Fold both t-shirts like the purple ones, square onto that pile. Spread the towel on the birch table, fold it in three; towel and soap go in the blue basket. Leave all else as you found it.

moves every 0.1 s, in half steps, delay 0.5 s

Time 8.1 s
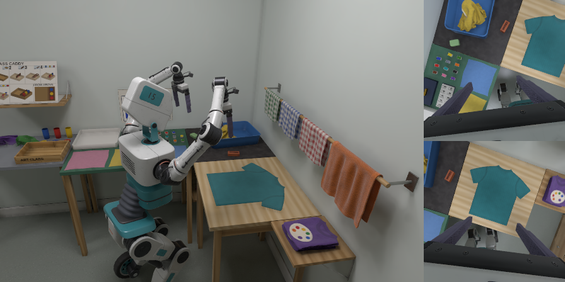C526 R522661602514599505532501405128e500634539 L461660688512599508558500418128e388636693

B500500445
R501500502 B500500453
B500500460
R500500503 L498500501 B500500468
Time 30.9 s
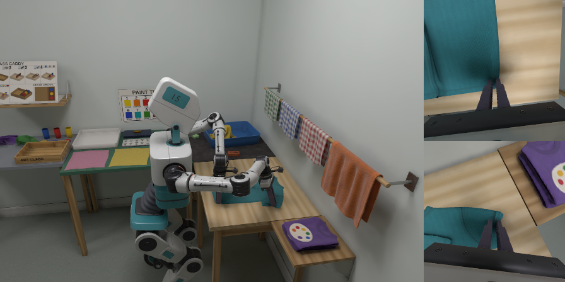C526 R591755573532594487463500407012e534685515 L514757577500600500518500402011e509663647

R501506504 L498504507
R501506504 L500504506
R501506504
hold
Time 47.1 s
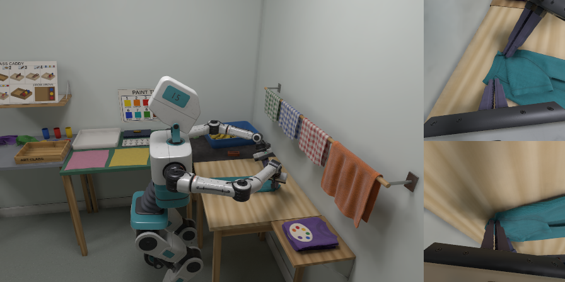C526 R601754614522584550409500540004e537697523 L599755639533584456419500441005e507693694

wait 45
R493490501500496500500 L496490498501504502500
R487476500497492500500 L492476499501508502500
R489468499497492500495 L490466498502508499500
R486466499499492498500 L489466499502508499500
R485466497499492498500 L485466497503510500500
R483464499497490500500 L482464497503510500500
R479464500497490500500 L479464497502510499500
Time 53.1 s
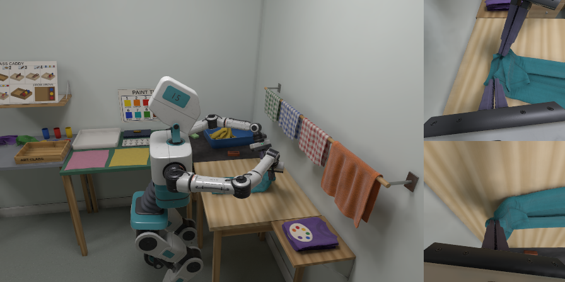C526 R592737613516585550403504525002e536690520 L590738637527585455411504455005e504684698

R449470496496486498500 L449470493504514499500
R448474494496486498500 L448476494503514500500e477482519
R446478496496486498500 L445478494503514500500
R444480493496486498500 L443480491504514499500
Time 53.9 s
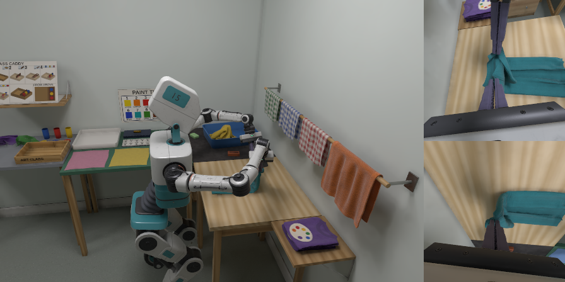C526 R572723611510587548400508506002e534682513 L570724635520587455404508472005e496677706

R439500494495486497500 L439502494506514500500
R441504495496486498500 L439506494507514499500e479494515
R441510492496486498500 L441508492506514498500e476490515
R444514493495486497500 L441512492504514499500
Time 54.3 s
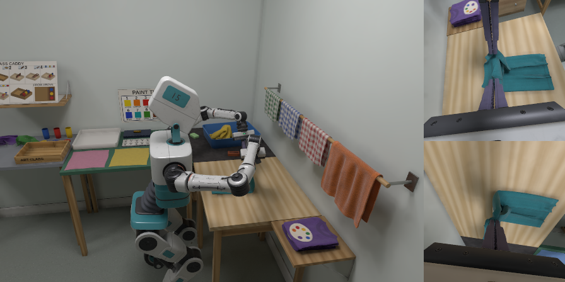C526 R559720609507588546401510496002e532679510 L557720634517588456402511483005e490675711

R447516493495486497500 L442518494504514499500
R448520494496486498500 L448520494504514499500
R449522493496488498500 L451522495504512499500
R452526493495488497500 L452526493506512498500
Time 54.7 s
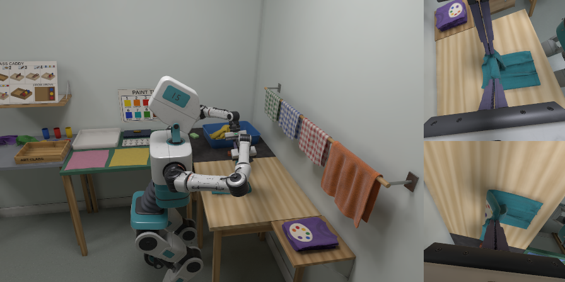C526 R546721608505590544402512486002e530678507 L544721632515590459401513493005e485674715

R454528495495488497500 L454530495506512498500
R458532497496488498500 L459532495504512499500
R462534496497488497500e500502500 L462532496504512499500
R466534494496488495500 L465532496506512498500
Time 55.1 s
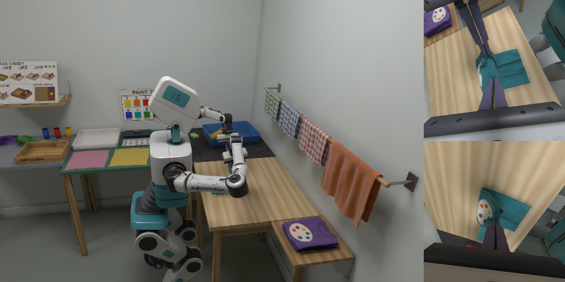C526 R534725607503591541404514475002e530678505 L532724631512591461401515503005e481674718

R469532495495488497500 L468534496506510498500e497500503
R471534496496488498500 L472536498504510499500
R475536498497490497500 L475534498504510499500
R479534497496490495500 L477532498504510499500
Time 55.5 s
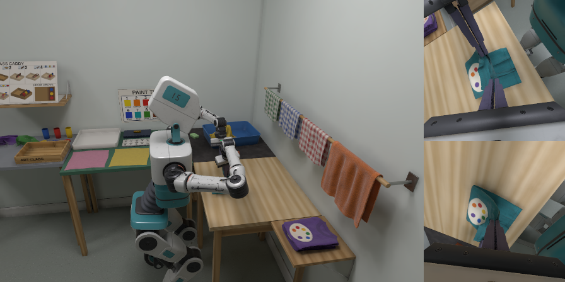C526 R524731606502592538407516467002e530679506 L522731630511592463402516513005e479676720

R482532497495490497500 L480534498504510499500
R485532497496492498500 L483532499504508499500
R486532499497492497500 L486530499503508497500
R489528499497492497500 L490528498505508496500
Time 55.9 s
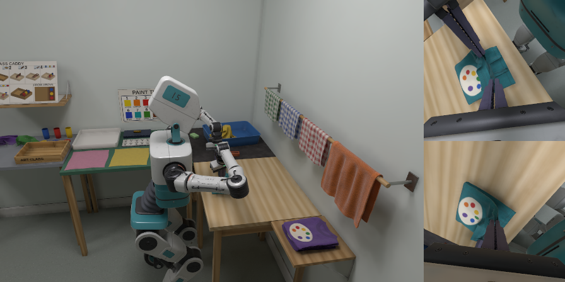C526 R518739605502593536411517458002e531680507 L515739629509594466404517521005e478678721

R490526498497494497500 L492526499503506497500
R496516498499496498500 L494516500502504499500
hold
hold
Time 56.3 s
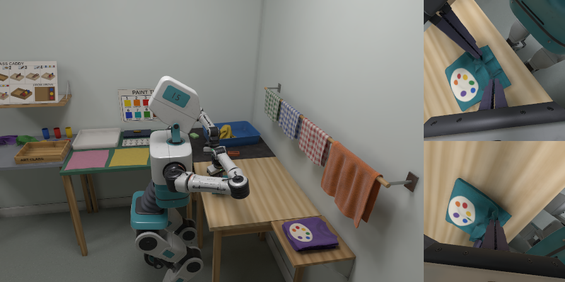C526 R514746604502594533414518452002e532683509 L511746629508594468406518528005e479680721

hold
hold
hold
L503500500 B499500500
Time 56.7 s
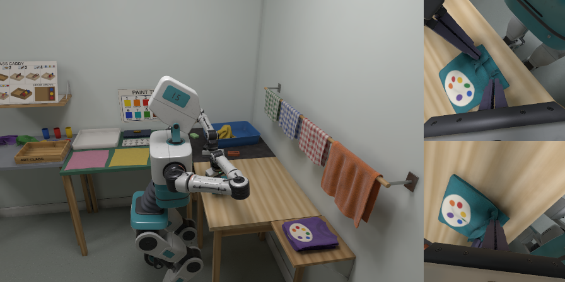C526 R512750604502595532417519448002e533685511 L509750628509595469407519532005e480682721

R503500500 L506500500 B498500500
R507500502 L507500502 B496500500
R511500501 L511500504 B494500500
R514500501 L515500503 B492500500
R518500503 L518500503 B491500500
R522502505 L521500503 B489500500
R525502505 L525500505e503494497 B487500500
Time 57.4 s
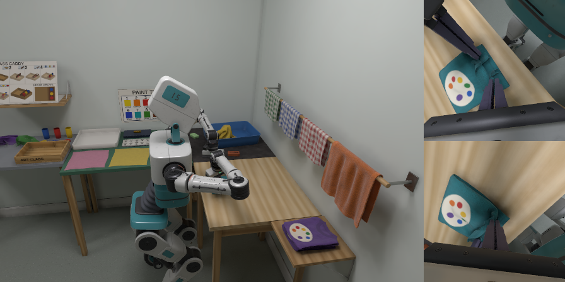C526 R512750604502595532416519448002e533685511 L510750628509595470407519533005e480682720

R528500505 L526500506 B486500500
R528498505 L528500505 B486500500
R529500507 L531500505 B485500500
R531500505 L531500505 B484500500
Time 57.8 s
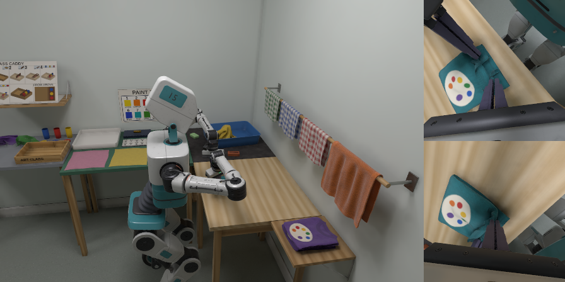C526 R512750604502595532416519448002e529685510 L510750629509595470407519533005e477682719

R531500505 L529500507 B484500500
R529500507 L529500507 B485500500
R528500505e501494507 L531502505 B486500500
R528500505 L528502505 B486500500
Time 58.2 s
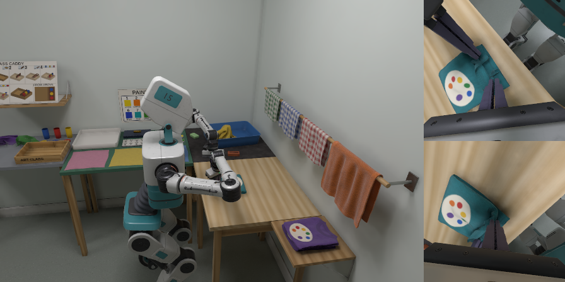C526 R512750604502595532416519448002e524686508 L510750629509595469407519533005e473682718

R525500505 L524500503 B487500500
R521502503 L521500503 B489500500
R520500502 L520500504 B490500500
R515500503 L517500504 B492500500
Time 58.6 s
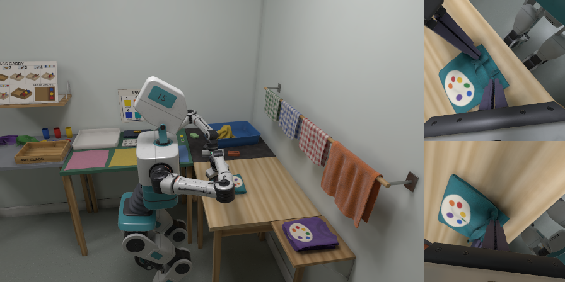C526 R512750604502595531416519448002e517687508 L509750629509595470407519533005e468683715

R511500504 L513500502 B494500500
R510502502 B496500500
L504500502
hold
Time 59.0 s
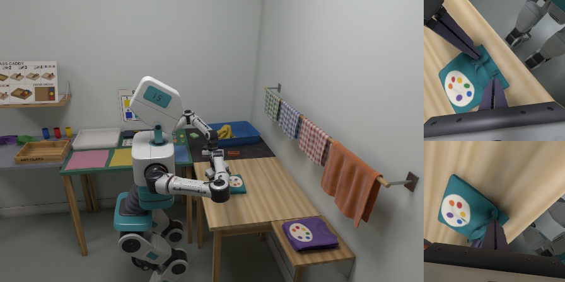C526 R512750604502595532416519448002e512687507 L509750628509595470407519533005e464683713

hold
hold
hold
hold
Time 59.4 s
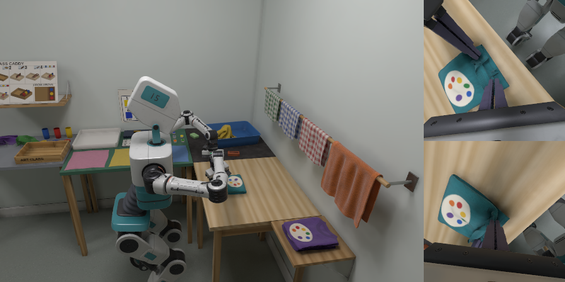C526 R512750604502595532416519448002e509687507 L509750628509595470407519533005e462683712

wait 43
R500500500500500487500 L500500500504500489500
R500500500499500477500 L500500500507500478500
R499498498498500473500 L500500503508500472500
R503500497498500473500 L502500506508498472500
R505502493498500473500 L504500507506498474500
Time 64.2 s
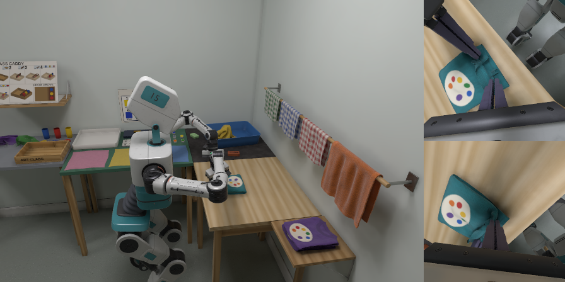C526 R512750604502595532416519448002e509687507 L509750629509595470407519533005e462683712

R506500492499502472500 L504500507508500475500
R506498492499502472500 L503500510508500475500
R508498491498502473500 L505498512509498474500
R507498489498502473500 L505498512508498472500
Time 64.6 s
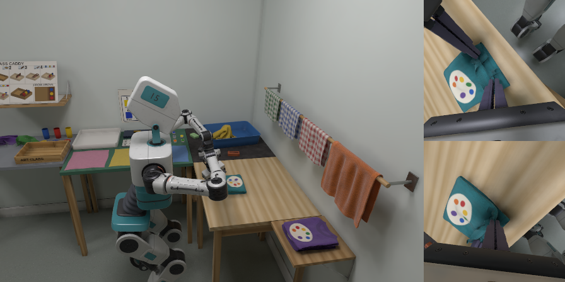C526 R512750604518594531421532448002e509685508 L509750629524593474412532534005e460682713

R507498489499502474500 L505498512506498476500
R505498493499502483500 L504498507504498486500
hold
L500500500
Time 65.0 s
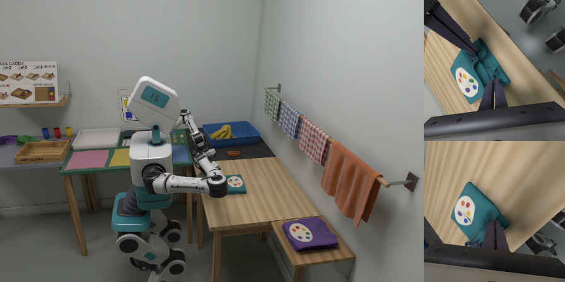C526 R513750602537588530429548449002e509683510 L510750631543588479419548535005e457683715

hold
hold
R499496498500500500510 L498496501500500500508
R496494498501500502520 L496494501500500500518
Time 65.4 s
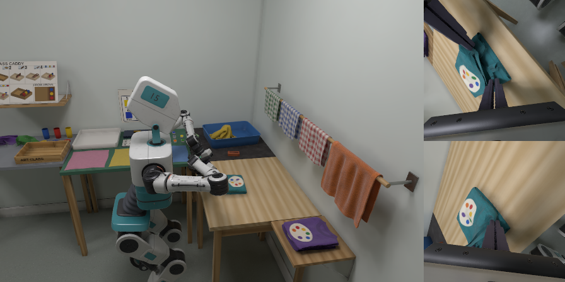C526 R515750600551581529436558449002e510682513 L511750633555582483427557536005e456684716

R490494501501500504500 L490494498500500503500e499486498
R484494500498500507526 L486494496499500508522
R477496504498500513500 L478496490498500513500
R470500505499500517500e500490503 L472500489499500517500
R467502502498500520500 L468502490498500520500
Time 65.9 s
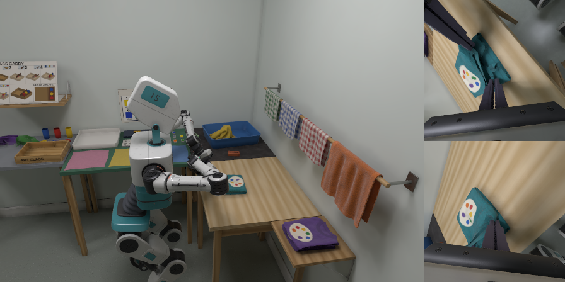C526 R515750600551581528436558449002e510682513 L511749633555582483426557536005e456684716

R465502499498500523500 L465500493497500521500
R460500500497500524500 L461500491497500524500
R459496504496500527500 L460496487496500527500
R460488505496500527500 L461490486498500528500
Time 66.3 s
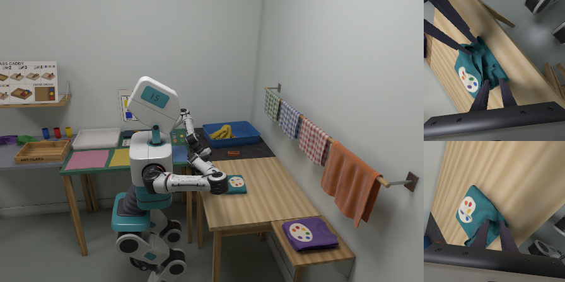C526 R511748601546584528433553449028e510681513 L508748632551584482423553536028e456682716

R464480504496498527500 L466480487498500528500
R470464502498500528500 L472464489496500527500
R476448502498500528500 L478448493496500527500
R488438502496500527500 L488438495498500528500
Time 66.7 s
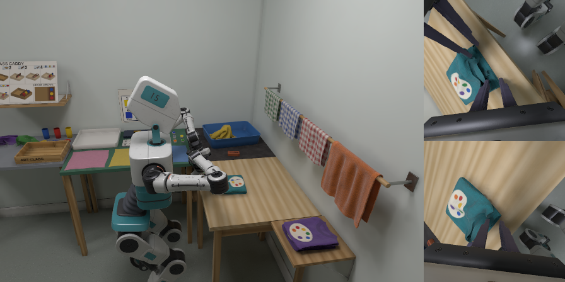C526 R503748601531591527425541448028e510680513 L500748630536591481416541535028e456680715

R497438503495500525500 L496438498496500527500
R500462500499500517500 L500462500496500517500e503486492
R500488500 L500488500
hold
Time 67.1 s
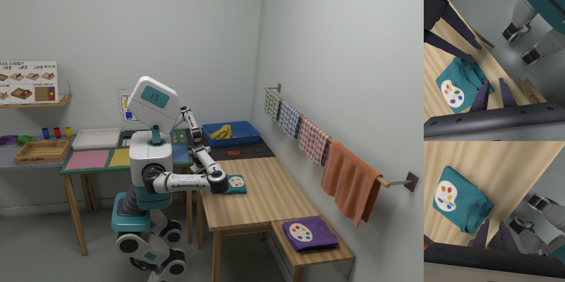C526 R495744602511596524418523447028e510679513 L492743627517596479409523534028e458676713

hold
R520502502500504500500 L518502503501496502500
R538502502500510503500 L539502506501492502500
R551504501500514503500 L551504507500488503500
